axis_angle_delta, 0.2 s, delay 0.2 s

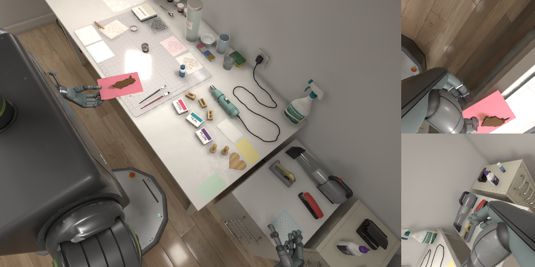R 492 -541 960, 63 75 -20, 63 -65 -43, 114, tips 18 -13 147, 25 124 148, 5 125 149, -15 125 145, -33 123 122. L 275 487 761, 96 -29 0, 0 0 100, 32, tips 18 -30 147, 25 -80 149, 4 -81 149, -15 -81 145, -33 -83 130. Camera 172 -311 1752, 35 27 -90, 78 -61 12

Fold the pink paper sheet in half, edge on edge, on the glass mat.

right position: 0.0 0.0 0.0
left position: 0.4 0.2 0.0; rotation: -0.29 -0.93 -0.23 0.2; gripper: 3.2; thumb: 0.0 -0.1 0.0; index: 0.0 0.1 0.0; middle: 0.0 0.1 0.0; ring: 0.0 0.2 0.0; little: 0.0 0.1 0.0
